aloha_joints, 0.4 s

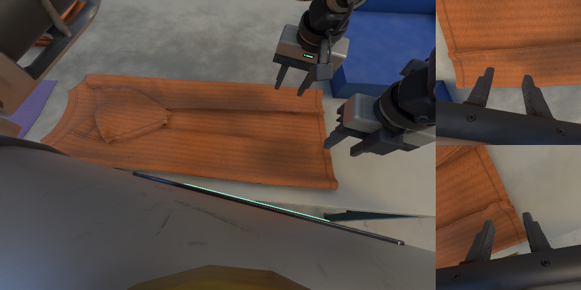R joints 107 56 -117 137 -95 74 -97, 304 -192 890, 3 0 -100, -7 -100 0, 42. L joints 94 0 -100 81 -87 80 73, 426 -73 898, 5 0 -100, 13 99 0, 42. Torso joints 378. Base. Head 14 66. Camera 98 15 1228, 40 10 -91, 25 -97 0
[1.641, 0.008, -1.740, 1.421, -1.525, 1.404, 1.281, 0.38, 1.870, 0.985, -2.042, 2.394, -1.653, 1.295, -1.685, 0.38, 0.378, 0.000, 0.000, 0.000, 0.249, 1.148]

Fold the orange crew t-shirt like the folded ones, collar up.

[1.595, -0.272, -1.770, 1.056, -1.564, 1.394, 1.450, 0.38, 1.840, 0.970, -2.070, 2.411, -1.723, 1.257, -1.846, 0.38, 0.378, 0.000, 0.000, 0.000, 0.249, 1.147]
